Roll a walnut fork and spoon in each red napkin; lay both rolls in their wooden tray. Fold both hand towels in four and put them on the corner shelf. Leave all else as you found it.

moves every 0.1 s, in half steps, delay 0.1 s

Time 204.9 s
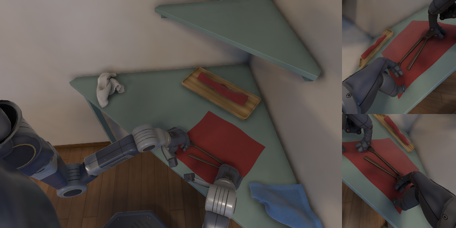C554 R532694309501600503548497587022t515525625i524562626m506562626r490540566l478539559e501670214 L496694342502600502420503440027t515478625i524437626m506436625r490460566l478461560e405674306

Rt500506500i500494500m500494500 Lt500492499i500506500m500505500
Rt501506500i500494500m500494500 Lt500491499i500506500m500505500
Rt501506500i499493500m500494500 L502508502t501492499i500506500m500505500
Rt501507499i499493499m500494499 Lt501493500i500506500m500505500
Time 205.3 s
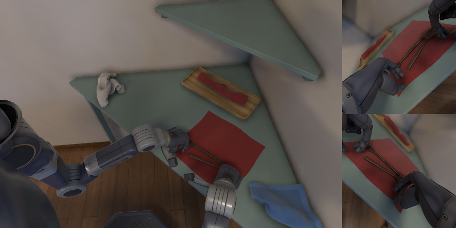C554 R532694309501600503548497587012t514529625i524556626m506555626r490540566l478539559e501670214 L496694342502600502420503440017t514474625i524442626m506441625r490460566l478461560e405674306

Rt500507499i499493498m500494499 L500506500t501493500i500506500m500505500
Rt500507499 Lt501493500i500506499m500505500
Lt500492499i500505498m500506499
Rt501508498i499497499m500497498 L500508500t500492499m500505500
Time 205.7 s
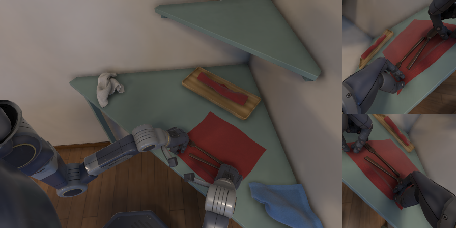C554 R532694309501600503548497587000t515534625i524549625m506548625r490540566l478539559e501670214 L496694342502600502420503440003t515467625i524450626m506448626r490460566l478461560e405675306

Rt502516495i498493498m499493496r500501498l501501498 Lt500492500
Rt503523491i496489496m499490494r500500497 Lt500493499m500502500
R502504500l501501497 Lt500492499
Rm500491495r500500497 Lt500490498
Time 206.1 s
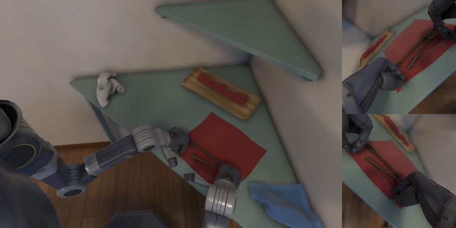C554 R532694309501600503548497587000t515536624i523546624m505547625r490540564l479540558e501670214 L496694342502600502420503440000t515463626i524453624m506452626r490460566l478461560e405674306

R500506500r500500497l500500498 Lt500491499
Rl500500498 Lt501493497i499499500m499503498
Rr500500497l500500498 Lt502485494i498504499m499507496r500500498l500500498
R500506500l500501498 L500508500t502475491i496510497m498511494r500500497l501500497
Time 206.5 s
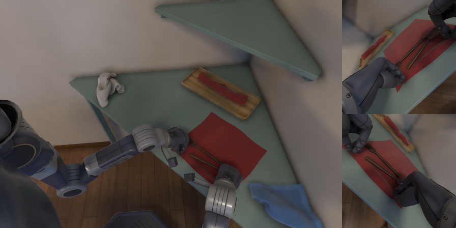C554 R532694309501600503548497587000t515536624i522547625m503545624r490540561l479540555e501670214 L496694342502600502420503440000t515460626i524451625m507451626r490460566l478461560e405674306

Rr500501497l500501498 Lt503473490i496511496m499512494
Rl500501498 Lr500500497l501499497
Rr500501498l500501498 Lr500500497
Rr500501498l500501498 Ll501500498
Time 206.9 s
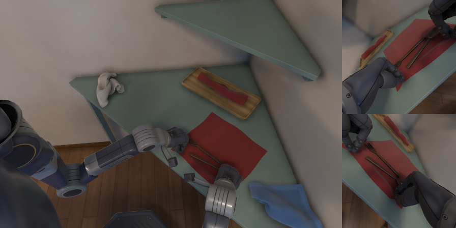C554 R532694309501600503549497587000t515536624i522547625m503545624r490541558l478541553e501670214 L496694342502600502420503440000t515458625i523452625m506453626r490460564l479461557e405675306

Lt503476490i498511495r500500497l500500498
Rr500501499 Ll500500498
Rr499502499 Lr500500497l500500498
Lr500499497l500499498
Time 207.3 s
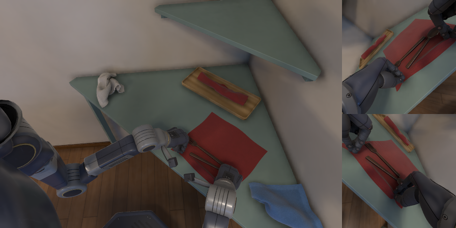C554 R532694309501600503549497587000t515536624i522547625m503545624r490542556l478542551e501670214 L496694342502600502420503440000t515456625i524452625m504455625r490460560l479460554e405675306

Li496510496l500499498
hold
R502504500498500500500 L500504500498500502500r499499499l500499499
R504498503496500501500 L502498502495500503500
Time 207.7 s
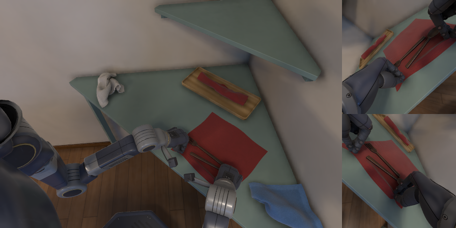C554 R532694309501600503549497587000t515536624i522547625m503545624r490543556l478542551e501670214 L496694342502600502420503440000t515455625i524452625m504455625r490459557l479459552e405675306

R504492503493500505500 L501490504495500503500r499499499
R502488502493500505500 L502484502495500505500r500499499
R502484502495500503500e522498518 L502482500493500505500r500499499
R500482502495500503500 L502484502493500505500
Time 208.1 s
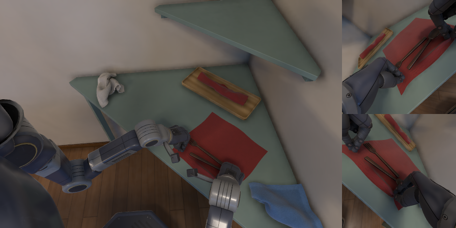C554 R533693310498600499549502587000t515537624i522547625m503545624r490543556l478542551e505670217 L497693343499600499420498440000t515455625i524451625m504455625r490458556l478458551e408674309

R500484502495500503500 L502486502
Lt500502500i500498500m502494500r500501504l501501503
Lr500502506l501502505
Lr500502507l501502506
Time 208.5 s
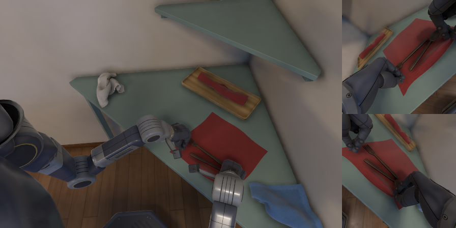C554 R533690310496600496548506587000t515537624i522547625m503545624r490543556l478542551e509669219 L497690343497600495420495440000t515455625i524451625m504455625r490458557l478459552e411674312

Lt500498499i500500499m501499500r500501505l500501505
Li500499500m500499501
hold
Lt500498498i501498500r500500501
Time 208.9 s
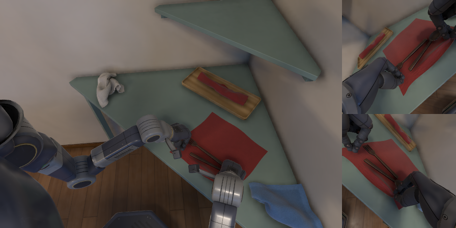C554 R533690310496600496548506587000t515537624i522547625m503545624r490543556l478542551e509669219 L497690343497600495420495440000t515458625i523451625m506451625r490460564l478461558e411674312

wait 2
Lt500496499
Lt500495499i500499500m500500499r500500498l501500498
hold
Lt500497499i501498500m500499500
